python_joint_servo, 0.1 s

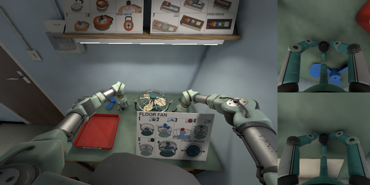R joints 83 17 -127 50 -86 66 -60, 621 -207 881, 0 1 -100, -33 -94 -1, 36, tips 0 -26 147, 23 13 147, -22 13 146. L joints 61 27 -65 54 -147 99 155, 610 281 879, 0 0 -100, -96 29 0, 36, tips 0 26 147, 23 -13 146, -23 -13 147. Torso joints 497. Base. Head 13 41. Camera 111 19 1541, 74 17 -66, 22 -98 0
right.servo_j([1.456, 0.295, -2.210, 0.879, -1.503, 1.154, -1.042])
right.gripper.move(0.036)
right.move_thumb(0.000, -0.026, 0.147)
right.move_index(0.023, 0.013, 0.147)
right.move_middle(-0.022, 0.013, 0.146)
left.servo_j([1.058, 0.477, -1.135, 0.936, -2.570, 1.729, 2.710])
left.gripper.move(0.036)
left.move_thumb(0.000, 0.026, 0.147)
left.move_index(0.023, -0.013, 0.146)
left.move_middle(-0.023, -0.013, 0.147)
torso.move(0.497)
base.move(0.000, 0.000, 0.000)
head.move(0.223, 0.711)

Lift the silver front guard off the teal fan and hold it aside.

right.servo_j([1.470, 0.301, -2.211, 0.895, -1.505, 1.160, -1.037])
right.move_index(0.022, 0.013, 0.146)
left.servo_j([1.066, 0.486, -1.139, 0.955, -2.571, 1.744, 2.714])
left.gripper.move(0.037)
left.move_thumb(0.000, 0.027, 0.147)
head.move(0.221, 0.710)
